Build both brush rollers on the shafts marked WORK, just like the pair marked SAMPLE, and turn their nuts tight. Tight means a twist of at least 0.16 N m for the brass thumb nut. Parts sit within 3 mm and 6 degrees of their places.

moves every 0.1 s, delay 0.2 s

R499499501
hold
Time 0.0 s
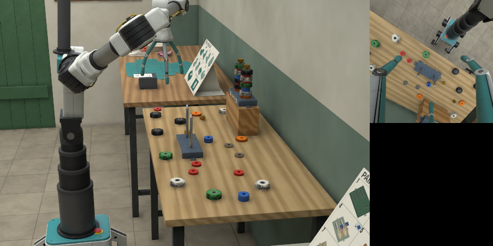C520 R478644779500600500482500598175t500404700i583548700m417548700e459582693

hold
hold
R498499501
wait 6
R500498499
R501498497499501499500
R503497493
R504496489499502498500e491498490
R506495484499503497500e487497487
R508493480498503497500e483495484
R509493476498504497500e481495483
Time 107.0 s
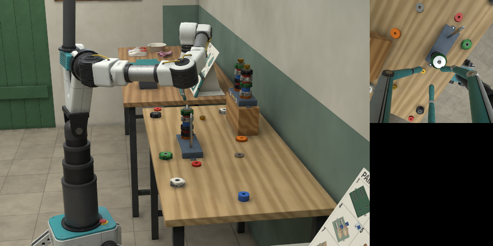C520 R504678820500600500405500469057t500465699i530517699m470518699e499627734

R499531526500457499500
R498535522501457499500
R498537518501456500500
R498538515500456500500
R499538513500456500500
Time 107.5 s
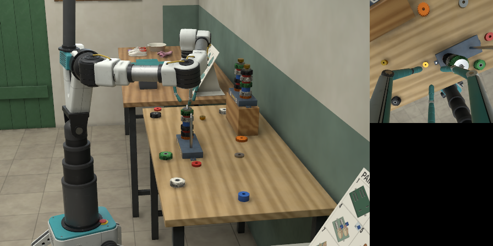C520 R504689829500600500434500425057t500465699i530517699m469518699e501633742

R499539512500457500500
R499540511501457500500
R498542511501459500500
R498542510501467499500
R498541509500477499500
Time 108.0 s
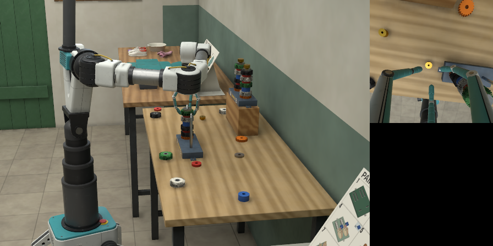C520 R504707834499600500492500400057t500465699i530517699m469518699e502640746

R499533506500487499500
R499524504
R499513502
hold
hold
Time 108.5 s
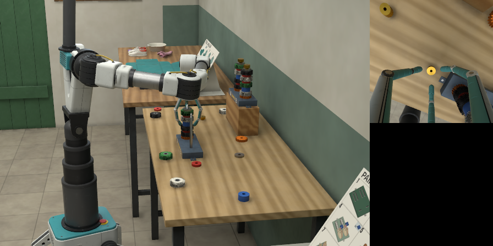C520 R504718836500600500507500400057t500465699i530517699m469518699e502646748

hold
hold
R499505500t500504500i496498500m503498500
R499512500
R499520500t500505500i496498500m504498500e499507498
R499523501t500504500i496498500m504498500
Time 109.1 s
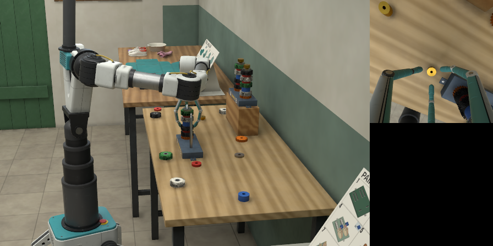C520 R504720836500600500507500400051t500468699i527516699m472517699e501647748

R499521501t500504500i496498500m504498500
R499515501m503498500
R499508501t500505499i494496499m505497499
Rt500501500i500499500m501499500
R499501500m500500501
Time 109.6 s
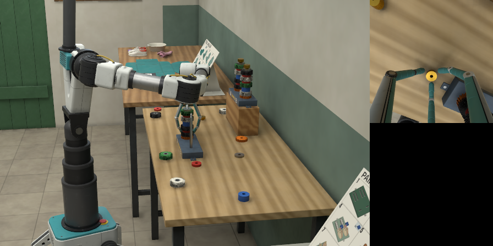C520 R504727836500600500507500400038t500474699i522513699m477513699e501649748

Rt500498501i503502501
hold
hold
Rt500503500i497499500m503498500
Rt500509500i495497500m505497500
Rt500505500i495497500m505497500
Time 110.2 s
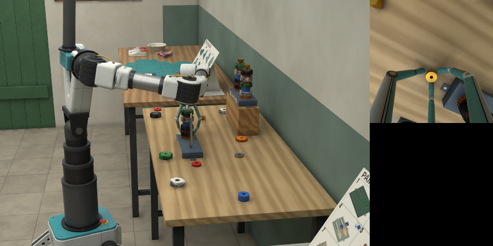C520 R504728836500600500507500400038t500474700i522513700m478513700e501650748

Rt500505500i495497500m505497500
Rt500501500i499499500m501499500
Rt500506499i494497498m506496498
Rt500510497i490494496m511493496
Rt500508497i491495497m510494496
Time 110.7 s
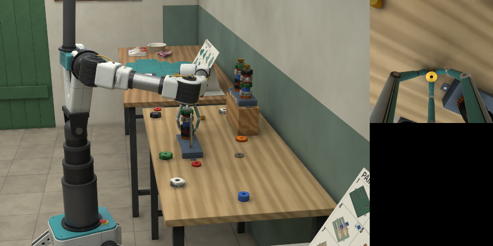C520 R504728836500600500507500400026t500481700i516510700m482510700e501650748

R499498500t500508497i490494497m512493496
R499492501t500509497i488493496m513492495
R499484501
R498469501500496500500
R498456500500491500500
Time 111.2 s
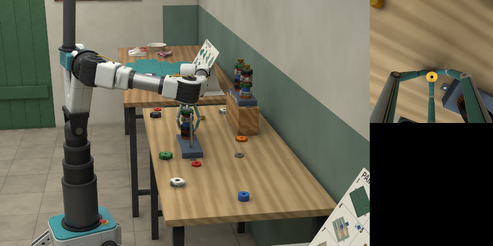C520 R504726836500600500507500400024t500483699i516509699m484510699e501649748

R498448500500480500500t500510497i487492495m514492495
R499448499500469500500t500512496i485491494m516491494
R499450497500461500500t500513495i483490493m517490493
R500453494500457500500t500514496i482490493m518489493
R500455488499456500500t500513496
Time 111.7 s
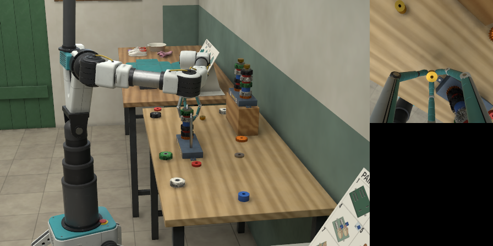C520 R504709836500600500535500406023t500483699i516509699m484510699e502641747

R500457482499455500500
R501459478500455500500
R501462474500455500500
R502464472500455500500
R502465471499455500500
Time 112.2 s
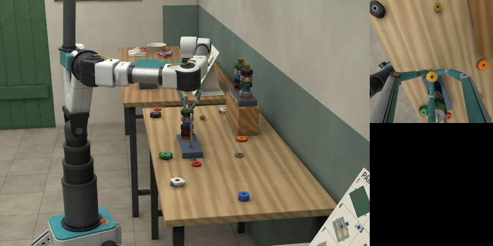C520 R505691828500600501585500448023t500483699i516509699m484510699e501634741

R501466469499457500500
R502467469499462500500e491486472
R501472473499473500500
R500479480500483500500
R499487488
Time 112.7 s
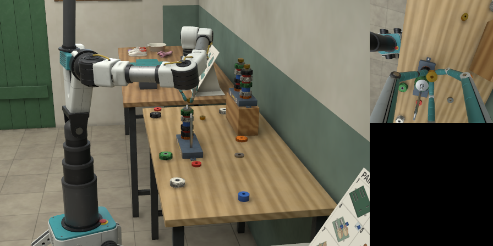C520 R506680817500600500600500493023t500483699i516509699m484510699e498629732

hold
Rm519490493
R499498500499500500500
hold
hold
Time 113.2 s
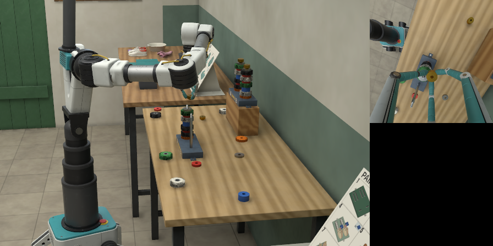C520 R506677814500600500600500500023t500483699i516509699m484510699e497628729

hold
R496499495
R493499489
R490500481
R488502477
R490505481
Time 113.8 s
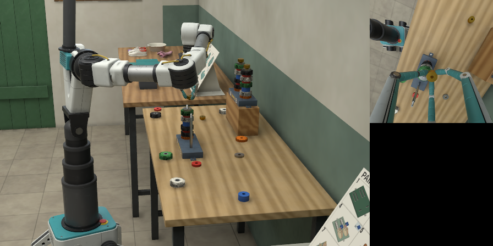C520 R505677812500600500600500500023t500483699i516509699m484510699e496628726

R493507489
hold
R498503499
R498500500
hold
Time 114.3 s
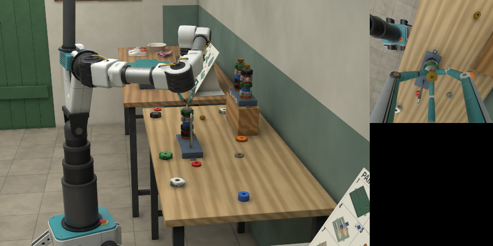C520 R503679807500600500600500500023t500483699i516509699m484510699e494629721

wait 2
R498500500
R498501500
R499503500
R499504501
R499505501
